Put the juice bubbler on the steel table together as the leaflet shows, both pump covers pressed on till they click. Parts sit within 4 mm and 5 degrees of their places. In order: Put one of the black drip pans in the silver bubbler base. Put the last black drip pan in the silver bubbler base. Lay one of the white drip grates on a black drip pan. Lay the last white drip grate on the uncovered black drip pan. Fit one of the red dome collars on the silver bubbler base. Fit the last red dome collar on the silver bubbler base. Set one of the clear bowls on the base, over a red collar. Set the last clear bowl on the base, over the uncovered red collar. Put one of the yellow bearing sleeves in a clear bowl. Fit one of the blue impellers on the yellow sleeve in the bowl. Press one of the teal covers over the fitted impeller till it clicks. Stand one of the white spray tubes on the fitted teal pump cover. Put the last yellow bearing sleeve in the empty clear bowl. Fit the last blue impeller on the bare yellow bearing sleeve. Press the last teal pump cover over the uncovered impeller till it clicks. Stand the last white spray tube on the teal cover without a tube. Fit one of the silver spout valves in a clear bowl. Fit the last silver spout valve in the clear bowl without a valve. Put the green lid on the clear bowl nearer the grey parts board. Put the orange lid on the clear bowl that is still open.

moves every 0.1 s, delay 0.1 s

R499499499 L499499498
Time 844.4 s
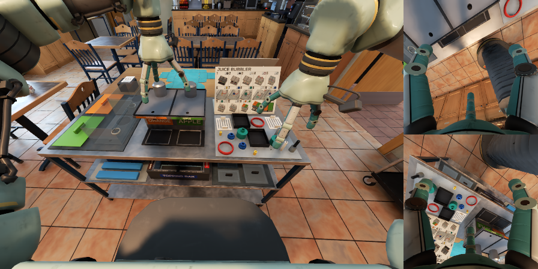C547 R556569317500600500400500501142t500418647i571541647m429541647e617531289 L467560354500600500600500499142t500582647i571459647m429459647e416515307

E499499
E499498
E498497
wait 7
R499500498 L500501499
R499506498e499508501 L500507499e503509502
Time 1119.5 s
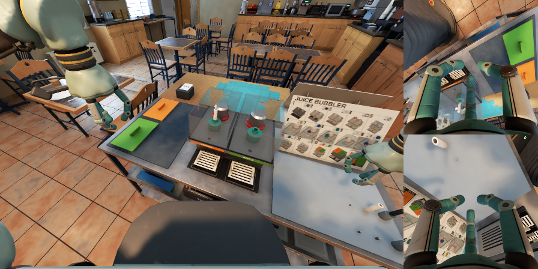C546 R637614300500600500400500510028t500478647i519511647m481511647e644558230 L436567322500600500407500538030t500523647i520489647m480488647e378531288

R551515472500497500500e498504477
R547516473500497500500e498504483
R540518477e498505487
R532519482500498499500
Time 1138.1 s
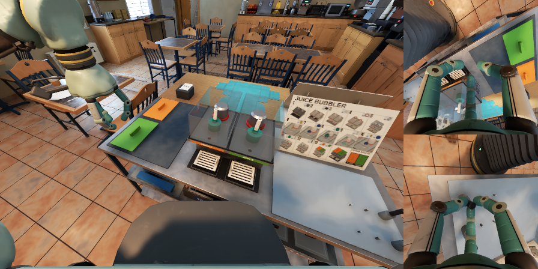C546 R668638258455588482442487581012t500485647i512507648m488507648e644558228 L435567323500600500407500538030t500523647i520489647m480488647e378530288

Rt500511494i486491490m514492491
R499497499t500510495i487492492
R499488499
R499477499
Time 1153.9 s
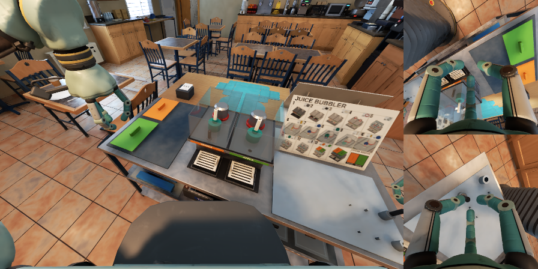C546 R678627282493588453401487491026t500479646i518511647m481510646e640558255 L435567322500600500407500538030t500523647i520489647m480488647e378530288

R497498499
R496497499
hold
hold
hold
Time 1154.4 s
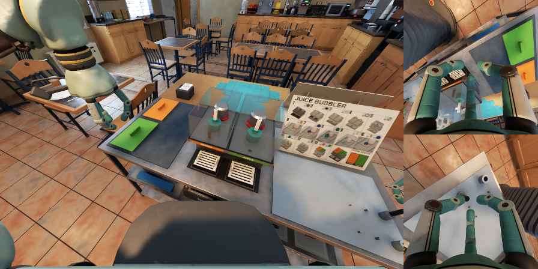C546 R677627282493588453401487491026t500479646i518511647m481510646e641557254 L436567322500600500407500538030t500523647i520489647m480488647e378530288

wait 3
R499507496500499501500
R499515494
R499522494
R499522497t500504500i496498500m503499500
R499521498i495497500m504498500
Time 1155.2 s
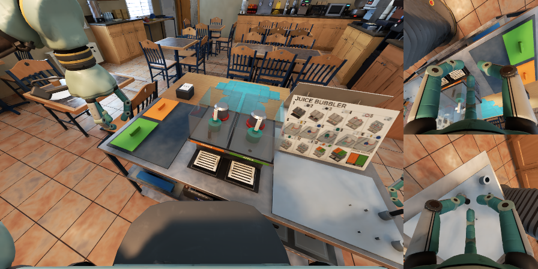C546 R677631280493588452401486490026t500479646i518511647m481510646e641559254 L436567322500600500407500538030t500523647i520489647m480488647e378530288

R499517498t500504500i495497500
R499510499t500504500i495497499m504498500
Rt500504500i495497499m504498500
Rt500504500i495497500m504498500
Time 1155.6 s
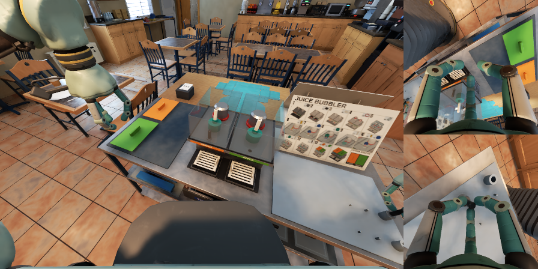C546 R677638280493588452401486490016t500484646i513508647m485508646e640562256 L436567322500600500407500538030t500523647i520489647m480488647e378530288

Rt500499500i501500500m504498500
Rt500503498i496497497m504498498
Rt500507496i491494494m508495495
Rt500508496i489494494m508495494
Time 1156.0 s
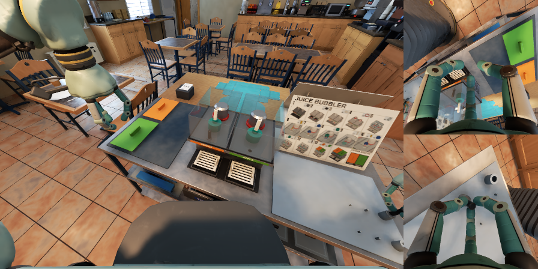C546 R677639280493588453401487490013t500485647i512507647m488507647e640562256 L436567322500600500407500538030t500523647i520489647m480488647e378530288

R499496498m508495495
R499488498i491495495
R499477498t500507497
R498466499500501500500
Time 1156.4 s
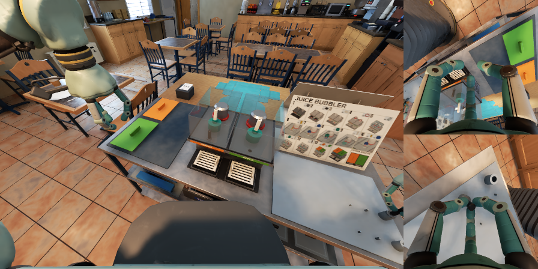C546 R677638280493588453401487490010t500486646i511506646m488507646e640562256 L435567322500600500407500538030t500523647i520489647m480488647e378530288

R498459499500502500500
R495452500500505500500t500508497i491494495m509495495
R490449503500508499500t500509496i490494494m510494494
R475454509500511499500t500510495i488493493m512493493
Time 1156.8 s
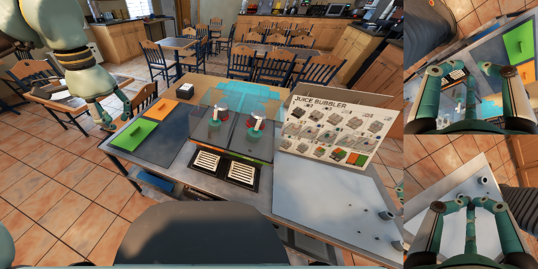C546 R677625280492588453401487492010t500486646i510506646m488507646e641557252 L435567322500600500407500538030t500523647i520489647m480488647e378530288

R460463514500513499500t500510495
R447476519500513500500
R442486521500512500500
R440493522500511500500e498496503
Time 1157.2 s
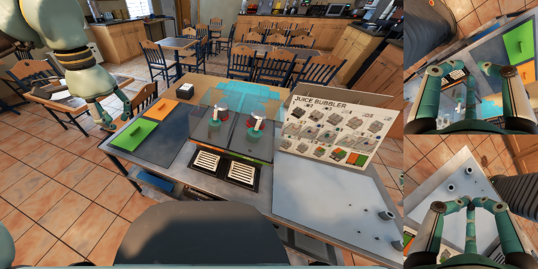C546 R665611285487589456401488506009t500487646i510506645m488507646e642553248 L435567322500600500407500538030t500523647i520489647m480488647e378530288

R439496523500511500500
R439496523501511500500
R439495523501511500500
R439493522501511500500
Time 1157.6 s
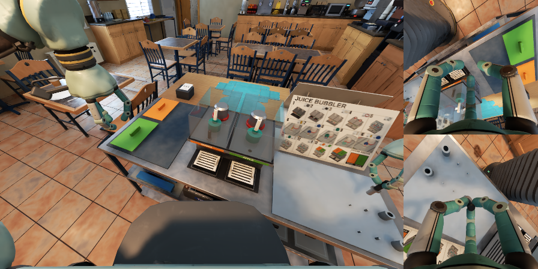C546 R644610294482589458403489519009t500487646i510506645m488507646e642553249 L436567322500600500407500538030t500523647i520489647m480488647e378530288

R440489522501512500500
R442482522501512500500
R445473521501512500500
R450462519501512500500i490492494m511492493
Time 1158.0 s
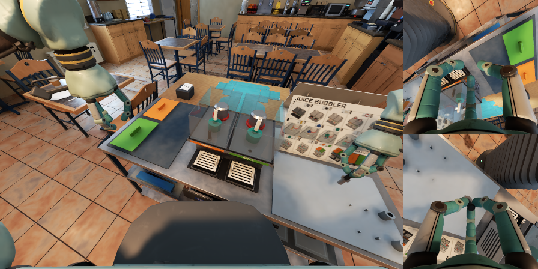C546 R623607302477589462406490533009t500487646i510506645m488507646e641553254 L436567322500600500407500538030t500523647i520489647m480488647e378530288

R456455516501512500500
R461449513501512500500
R464447512501511500500
R465445512501511500500
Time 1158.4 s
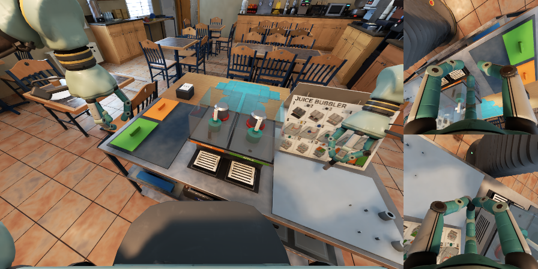C546 R607592309473590466412490546009t500487646i510506645m488506646e638549260 L436567322500600500407500538030t500523647i520489647m480488647e378530288

R465445512501510499500
R464447513500511499500
R461450514500511499500e483478526
R456457516500512500500e481481528
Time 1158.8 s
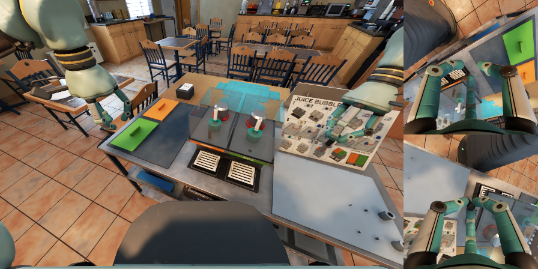C546 R595573314470591471418491557009t500487646i510506645m488506646e635542267 L436567322500600500407500538030t500523647i520489647m480488647e378530288

R450464518501512500500
R445476520501512500500
R442486521501511500500
R440494522501511500500
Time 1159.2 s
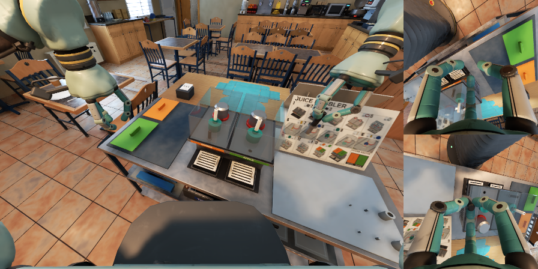C546 R578560321466591476428491568009t500487646i510506645m488506646e628536278 L436567322500600500407500538030t500523647i520489647m480488647e378530288

R441500522501511499500
R446513519501510500500
R455528516501509500500
R471543509
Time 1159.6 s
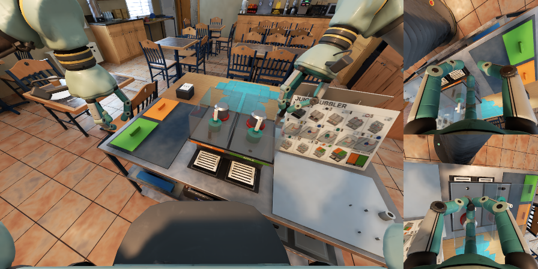C546 R557560329465592482437491577009t500487646i510506645m488506646e618539291 L436567322500600500407500538030t500523647i520489647m480488647e378530288

R486549504
R497548500
R501543499
R501533498t500511495m510491494
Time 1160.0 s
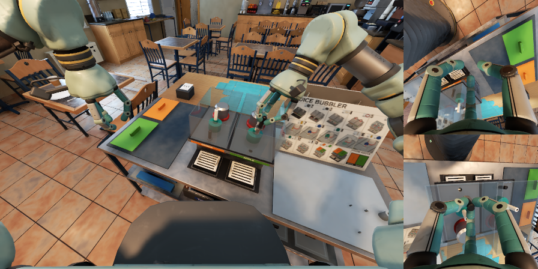C546 R550577332464592484441491580009t500487646i510506645m488506646e616551295 L436567322500600500407500538030t500523647i520489647m480488647e378530287

R500525498t500509496i492494496m508492495
R500513499t500508496i494495497m506494496
R500506499m507494496
hold
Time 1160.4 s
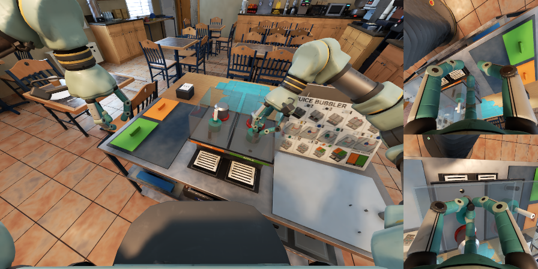C546 R550587332463592484441491580010t500486646i510506646m488506646e618557294 L436567322500600500407500538030t500523647i520489647m480488647e378530288

hold
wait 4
R501499499
hold
hold
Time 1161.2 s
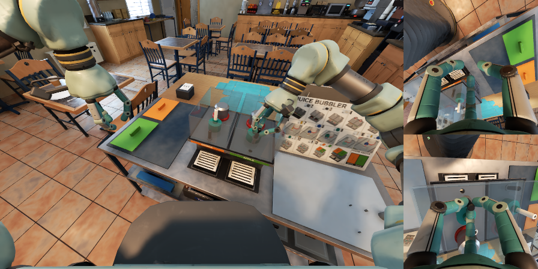C546 R550588332463592484441490580010t500486646i510506646m488506646e618557294 L436567322500600500407500538030t500523647i520489647m480488647e378530288

hold
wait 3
R498503493
R496508488
R495513487
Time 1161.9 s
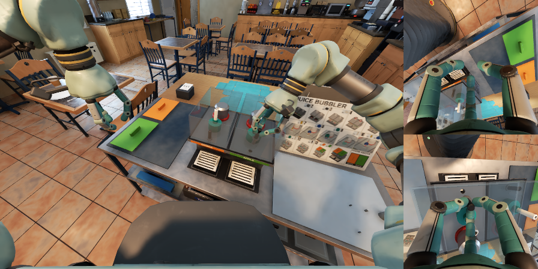C546 R550589331464592484441490580010t500486646i510506646m488506646e618558294 L436567322500600500407500538030t500523647i520489647m480488647e378530288

R497513490
R498509495
hold
hold
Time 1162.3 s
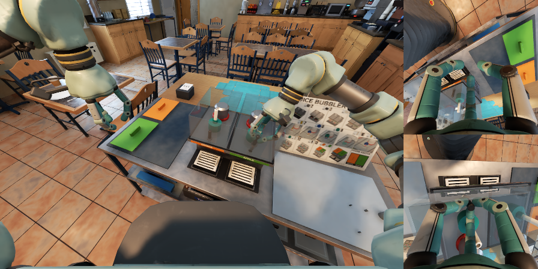C546 R549593328463592484441490580010t500486646i510506646m488506646e619561292 L436567322500600500407500538030t500523647i520489647m480488647e378530288

hold
R500499498
R500501498
R500503498
R500505499500501500500
R500506499
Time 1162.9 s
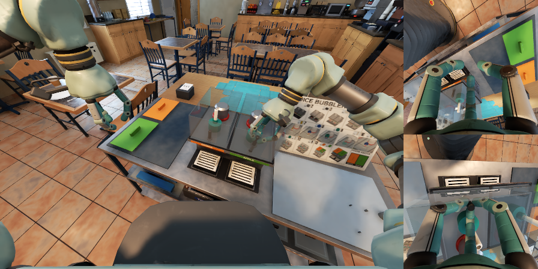C546 R549594328463592484441490580010t500486646i510506646m488506646e619562292 L436567322500600500407500538030t500523647i520489647m480488647e378530288

R500506499
R500505499
R500505499
R500505499
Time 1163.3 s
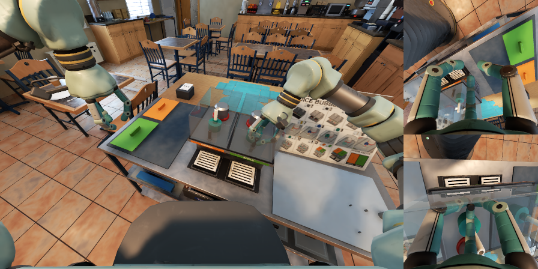C546 R549596328463592484441491580010t500486646i510506646m488506646e620563292 L436567322500600500407500538030t500523647i520489647m480488647e378530288

R500506498
R500506498
R500506499
R500505499
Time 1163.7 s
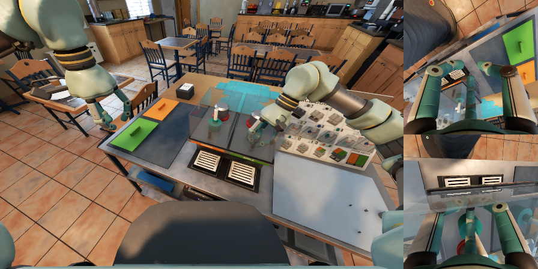C546 R549599328463592484441491580010t500486646i510506646m488506646e620565291 L436567322500600500407500538030t500523647i520489647m480488647e378530288

R500506499
R500506498
R500505499
Ri495494497m508495496
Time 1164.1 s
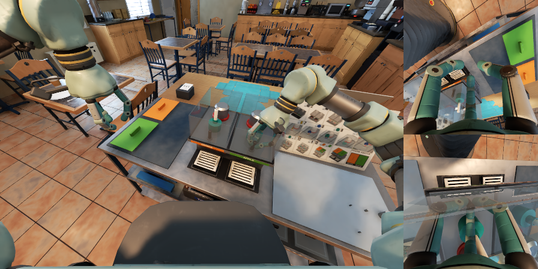C546 R549601328463592484441491580010t500486646i510506646m488506646e620566291 L436567322500600500407500538030t500523647i520489647m480488647e378530288

hold
R500500499t500510495i492494495m508494495
Rt500511494i490493494m509493494
R500500499t500512494i489493494m510492494
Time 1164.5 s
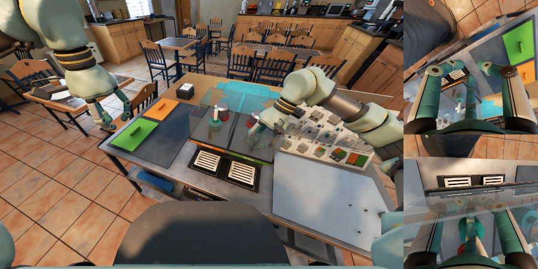C546 R549602328463592484441490580010t500486646i511505646m489506646e620566291 L436567322500600500407500538030t500523647i520489647m480488647e378530288

R500499499t500506497i495496497m505496497
R500498499t500499500i500500501m500500501
R500497499t500498500i502501500m498501500
R500497499500500501500t500497500i502501500m497501500
R500496499501500502500t500497499i503502499m497502499
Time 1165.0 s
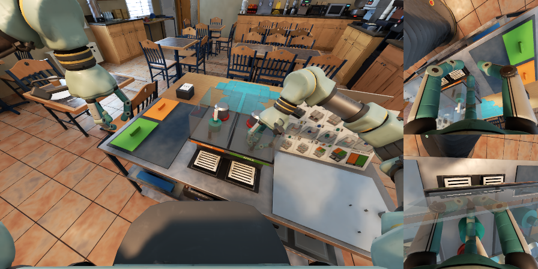C546 R549602328463592484441491580012t500484646i512506647m488507646e620566291 L436567322500600500407500538030t500523647i520489647m480488647e378530288

R501495499t500498500m497502500
R501496499501499502500t500498500m496502501
R500497498m496502501
hold
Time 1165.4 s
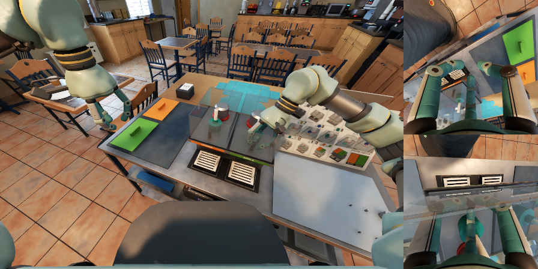C546 R549601328462591485441489580018t500482646i515508646m486508645e621566290 L436567322500600500407500538030t500523647i520489647m480488647e378530288

hold
hold
R500488499 L500499499500492500500t500501500m499500500
R500476499 L500499500500484500500
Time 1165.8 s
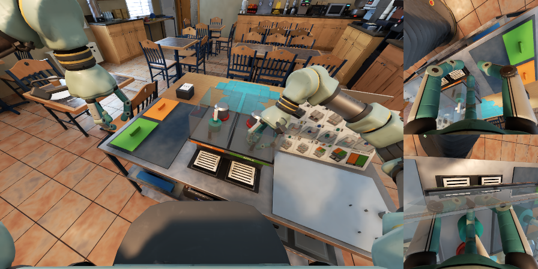C546 R549600328461591485441488580019t500482646i515508646m485508645e621566290 L436567322500600500407500538030t500523647i520489647m480488647e378530288

R499463499m500500501 L501499500500478500500
R499457498i501501500m501500500 L501499500500477500500
R499451498m501500500 L501499500500477500500
R500449498t500501500 L500499501500477500500
